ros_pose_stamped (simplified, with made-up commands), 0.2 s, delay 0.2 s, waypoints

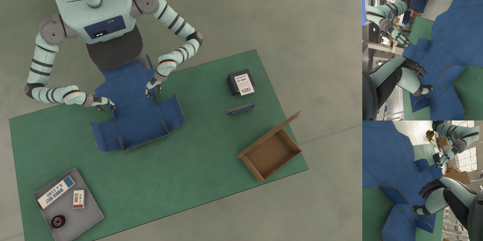R 475 -144 127, 34 -1 -94, 5 100 0, 30, tips 13 18 104, 18 61 105, 4 61 105. L 481 112 128, 35 0 -94, -2 100 0, 29, tips 12 -18 104, 17 -60 105, 3 -60 105. Base. Camera 932 77 1259, -23 9 -97, 37 93 0
right_pose: {position: {x: 0.4748, y: -0.1440, z: 0.1273}, orientation: {x: 0.026, y: 0.984, z: -0.003, w: 0.174}}
right_gripper: {position: 0.0301}
right_thumb: {thumb_x: 0.0128, thumb_y: 0.0179, thumb_z: 0.1044}
right_index: {index_x: 0.0179, index_y: 0.0605, index_z: 0.1053}
right_middle: {middle_x: 0.0035, middle_y: 0.0607, middle_z: 0.1051}
left_pose: {position: {x: 0.4808, y: 0.1115, z: 0.1280}, orientation: {x: -0.009, y: 0.984, z: 0.000, w: 0.176}}
left_gripper: {position: 0.0294}
left_thumb: {thumb_x: 0.0124, thumb_y: -0.0180, thumb_z: 0.1043}
left_index: {index_x: 0.0174, index_y: -0.0599, index_z: 0.1050}
left_middle: {middle_x: 0.0033, middle_y: -0.0602, middle_z: 0.1049}
base: {forward: 0.0000, left: 0.0000, turn_left: 0.000}

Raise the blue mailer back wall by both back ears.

right_pose: {position: {x: 0.4748, y: -0.1440, z: 0.0773}, orientation: {x: 0.029, y: 0.985, z: 0.001, w: 0.169}}
right_gripper: {position: 0.0304}
right_thumb: {thumb_x: 0.0128, thumb_y: 0.0181, thumb_z: 0.1044}
right_index: {index_x: 0.0174, index_y: 0.0606, index_z: 0.1053}
right_middle: {middle_x: 0.0035, middle_y: 0.0611, middle_z: 0.1051}
left_pose: {position: {x: 0.4855, y: 0.1097, z: 0.0780}, orientation: {x: -0.012, y: 0.986, z: -0.002, w: 0.169}}
left_gripper: {position: 0.0295}
left_thumb: {thumb_x: 0.0122, thumb_y: -0.0181, thumb_z: 0.1044}
left_index: {index_x: 0.0173, index_y: -0.0602, index_z: 0.1051}
left_middle: {middle_x: 0.0033, middle_y: -0.0604, middle_z: 0.1049}
base: {forward: 0.0000, left: -0.0002, turn_left: 0.000}
